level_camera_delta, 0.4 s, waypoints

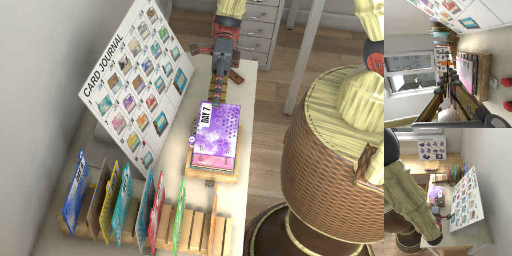R 106 967 891, -13 16 -98, 3 99 16, 2. Camera 1876, 3 77 64, 100 -5 0

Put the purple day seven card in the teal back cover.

R500534500500501500498
